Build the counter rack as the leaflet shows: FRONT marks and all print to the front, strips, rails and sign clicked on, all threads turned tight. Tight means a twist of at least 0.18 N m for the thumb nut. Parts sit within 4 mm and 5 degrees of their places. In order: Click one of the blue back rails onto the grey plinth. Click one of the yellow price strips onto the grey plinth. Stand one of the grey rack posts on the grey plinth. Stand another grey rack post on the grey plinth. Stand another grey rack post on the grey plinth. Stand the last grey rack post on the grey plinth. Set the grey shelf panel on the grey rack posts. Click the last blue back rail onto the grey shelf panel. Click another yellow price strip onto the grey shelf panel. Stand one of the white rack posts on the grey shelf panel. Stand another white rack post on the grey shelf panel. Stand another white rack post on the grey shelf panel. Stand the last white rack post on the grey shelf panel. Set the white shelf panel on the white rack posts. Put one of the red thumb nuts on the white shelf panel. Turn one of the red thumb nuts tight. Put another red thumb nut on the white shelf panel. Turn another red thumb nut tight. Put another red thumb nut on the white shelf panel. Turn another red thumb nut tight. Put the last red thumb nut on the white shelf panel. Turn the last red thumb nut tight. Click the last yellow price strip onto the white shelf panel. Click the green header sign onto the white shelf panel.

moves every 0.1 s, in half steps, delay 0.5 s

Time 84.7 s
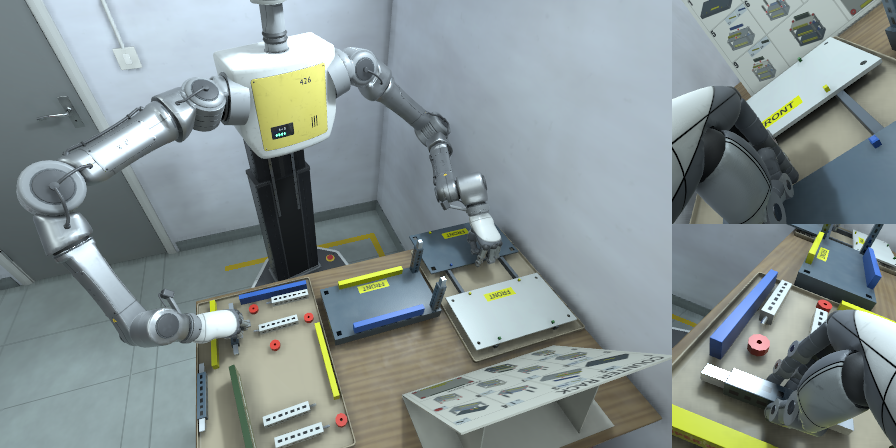C545 R421709369493595529597500525015t517541635i528571638m507572638r489543572e356601385 L599706420506598480473521594000t522453587i518448635m507453580r489456571e580664542

R522460498474492470500t505527491 L487498556463502482500
R527466498474492470500 L487504556462502484500
R529470498475494472500 L488508558462502484500
R532476497473496473500 L489512562462502486500
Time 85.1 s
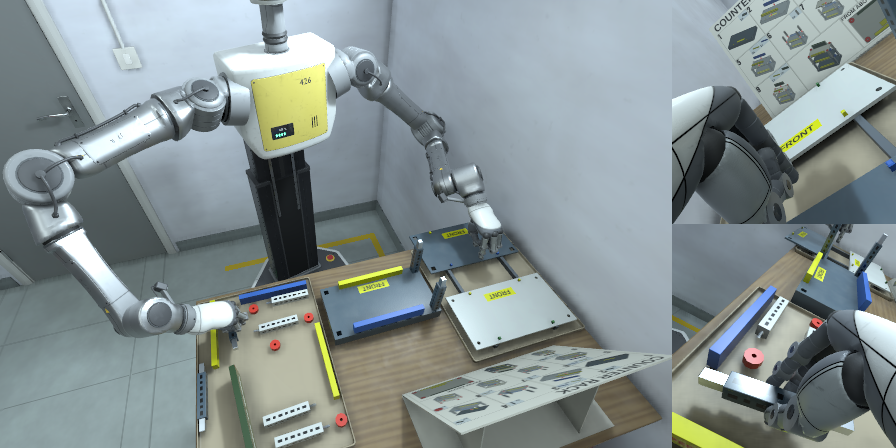C545 R422701369501598521595492531016t516538635i527568638m507570638r489543572e350597389 L599697421513593466475536590000t522453587i518448635m507453580r489456571e576667549

R535480498471498473500t501503499 L488516564462502486500
R535482500471500473500t501504499 L486516567463504488500
R537484499469502474500t501507498 L487520569461504489500
R539488499469504474500t503515495e484534515 L487524575460504493500
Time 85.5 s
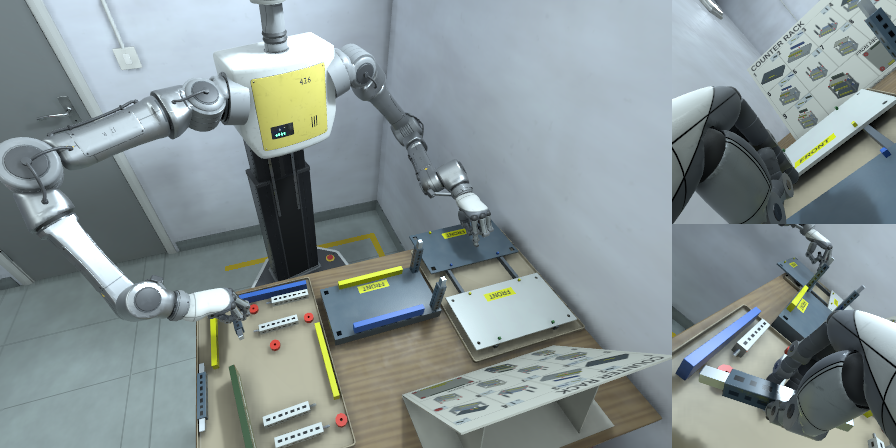C545 R427693368521598504590479539014t517542634i528572639m507573639r489543572e343596395 L597695431523579444483560578000t522453587i518448635m507453580r489456571e558676563

R542492500468504476500t504521493 L486528579462504497500
R544494501467506479500t505523492 L487528581465502500500
R544494501467510479500 L487526575469502501500
R547496503467512481500 L489522562478502502500
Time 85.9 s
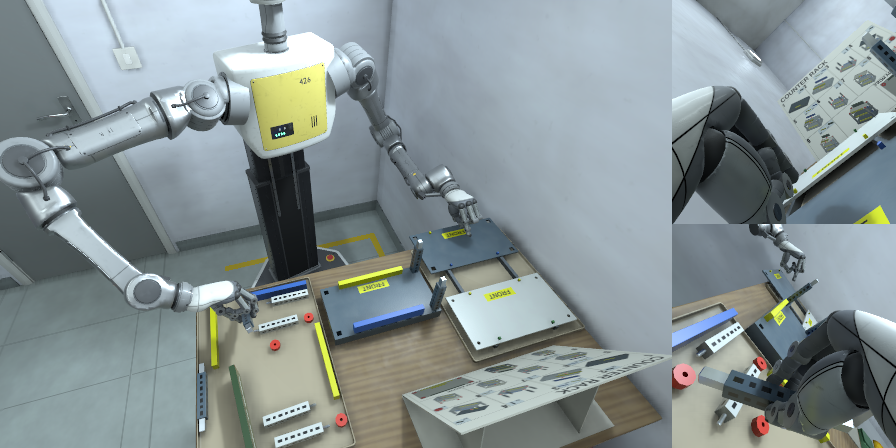C545 R435688366539591486584471546016t516538635i527569638m507571638r489543572e339598399 L594697443528560425491580560000t522453587i518448635m507453580r489456571e538683572

R549496502468514482500 L492518544485502505500
R552496501466516485500 L497512524
R555498502465518487500
R560498505466522489500
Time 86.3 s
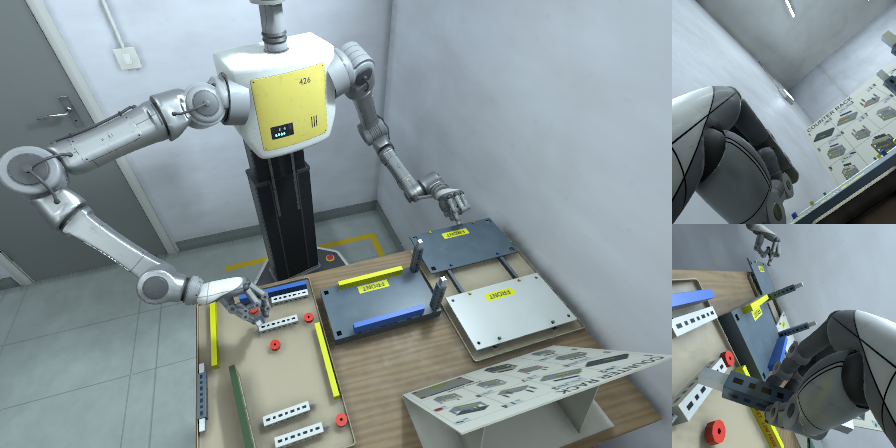C545 R444686365553577465580468551015t517539635i528569638m507571638r489543572e335607403 L592701458528536411495593536000t522453587i518448635m507453580r489456571e527684577

R566498505466524491500
R575498507468524497500
R584498510470524503500
R596498513473524508500
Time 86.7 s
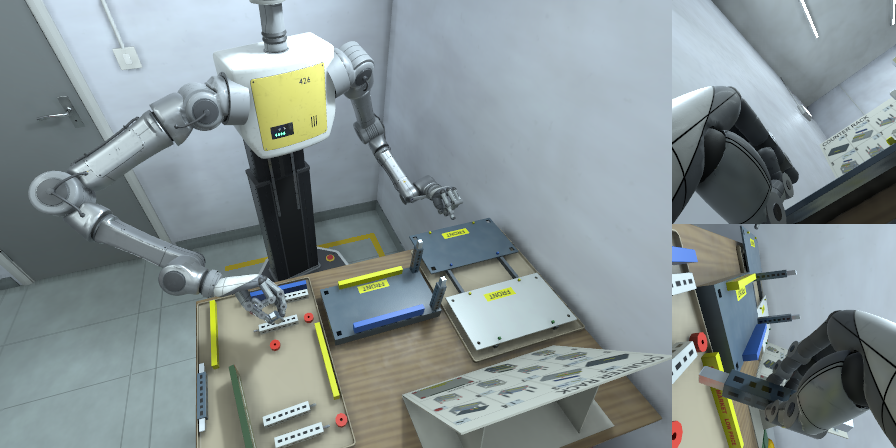C545 R455684364557560444581470551015t517540635i528570638m507572638r489543572e333631413 L590704467526526407493597525000t522453587i518448635m507453580r489456571e524683579

R598500515476520511500 L499500502
R586500516483514513500
R565500516489508512500 L499498502
R539506511494502508500
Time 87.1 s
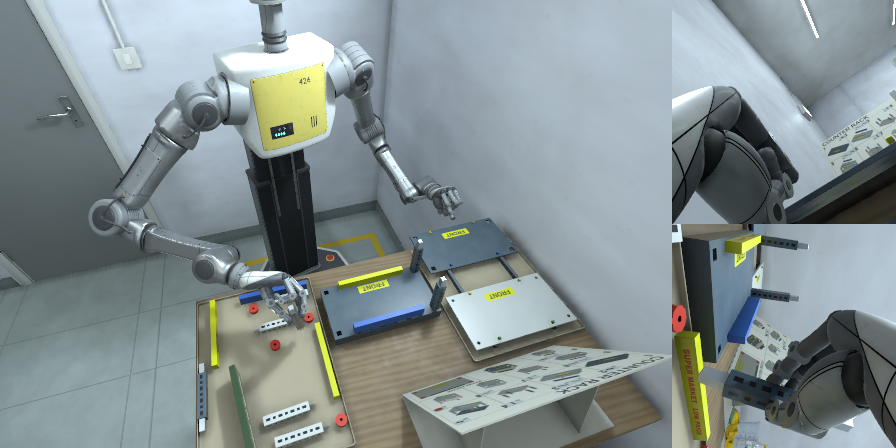C545 R468684363549541423587478544015t517540635i528570638m507572638r489543572e344664428 L590704467526526407493597525000t522453587i518448635m507453580r489456571e525683579

R521512508497500505500
R509508503
hold
hold
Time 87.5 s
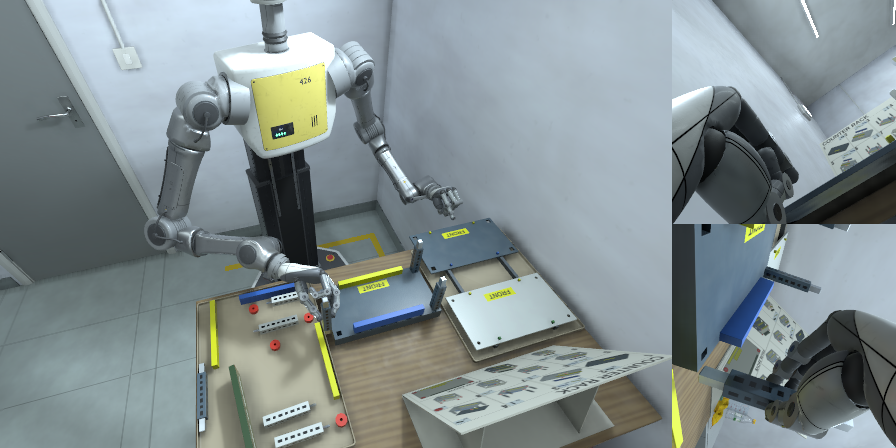C545 R486684365535531411594491534015t517541635i528570638m507572638r489543572e368684435 L590704467526526407493596525000t522453587i518448635m507453580r489456571e524683579

hold
hold
hold
R496498501 L496498501
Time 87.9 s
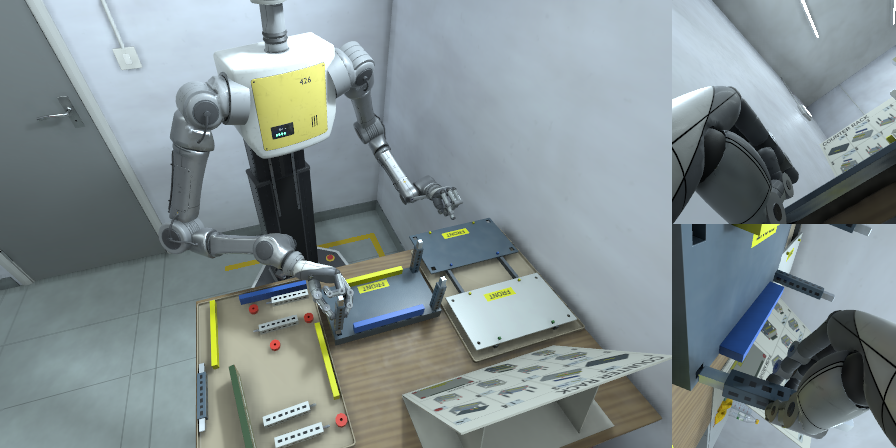C545 R492686366532530410595497532015t517541635i528571638m507572638r489543572e375687435 L590704468526526407493597525000t522453587i518448635m507453580r489456571e524683579

R494498502 L496498499
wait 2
R498498501
hold
R498498499501498498500
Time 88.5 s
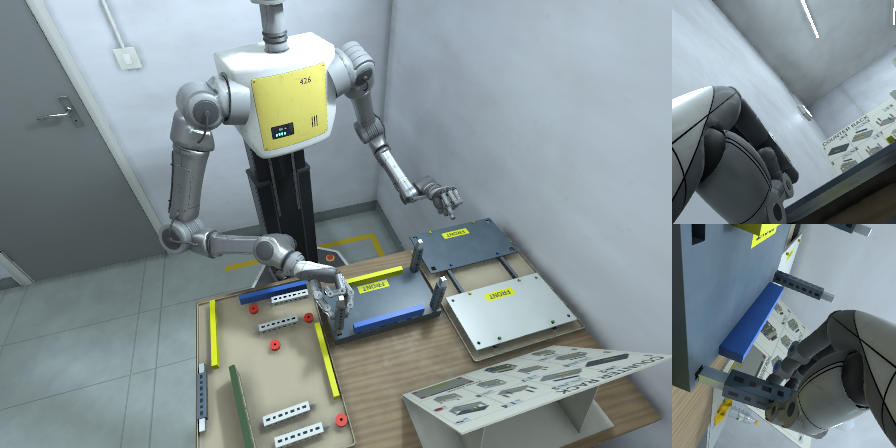C545 R492686366532530410594497533015t517541635i528571638m507572638r489543572e375687435 L590704468526526407493597525000t522453587i518448635m507453580r489456571e524683579

R495498497501496496500
R495500497502494493500
R495500497502492491500
R495500497502492493500
R496502499
R498504501
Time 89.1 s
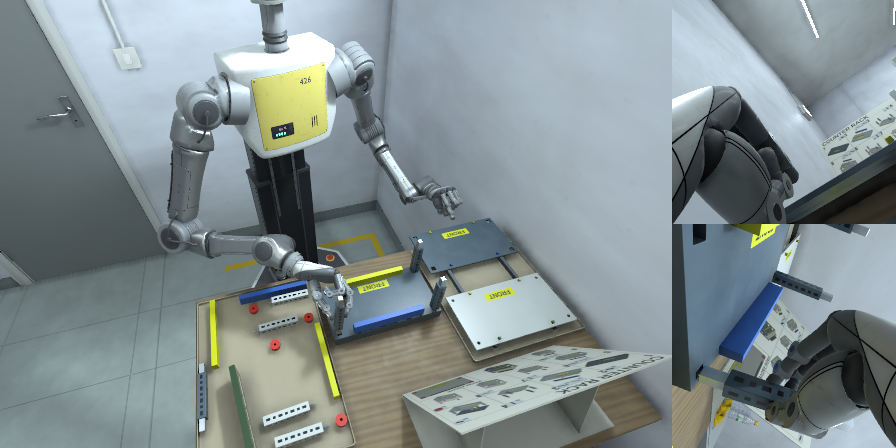C545 R492686366533530411594496534015t517541635i528571638m507572638r489543572e374686435 L590704467526526407493597525000t522453587i518448635m507453580r489456571e524683579

R501506502
R498508501
R498510501
R498510501
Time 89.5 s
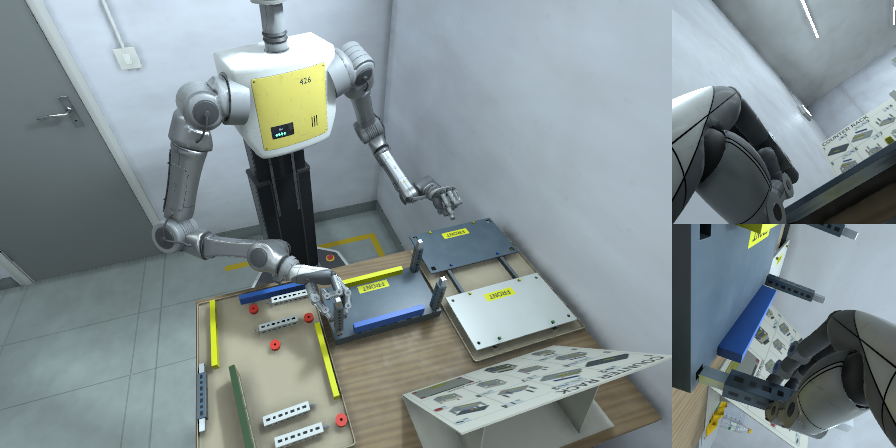C545 R491686365539529413592491538015t517541635i528571638m507572638r489543572e371685434 L590704467526526407493597525000t522453587i518448635m507453580r489456571e524683579

R499510502
R497510503
R497512503
R498510501
